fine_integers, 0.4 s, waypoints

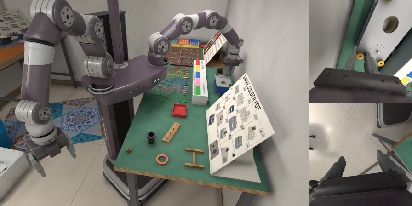R 239 -499 940, 0 0 -100, 0 100 0, 94. L 291 653 877, -1 -1 -100, -69 -72 1, 27. Base. Camera 756 -555 1482, -57 58 -58, 71 70 0
23881,-49869,93998,3,-31398,-6,9400,29078,65251,87750,29097,-11621,-74,2679,0,0,0

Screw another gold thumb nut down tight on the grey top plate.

23882,-49870,93997,2,-31395,-30,9400,29121,65206,87749,29089,-11618,-82,0,0,1,-2
